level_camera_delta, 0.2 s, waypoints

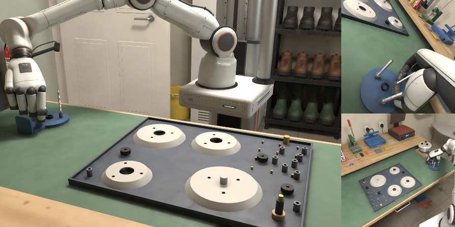R -401 421 1012, 1 100 -3, 41 -3 -91, 1, tips 25 49 155, 26 80 157, 9 64 92, -14 60 82, -31 59 74. Base. Camera 1263, 0 36 93, 100 0 0

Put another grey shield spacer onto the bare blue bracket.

R500500500500500500507t500493500i500508500m500500503r500499501l501499501 B500500500
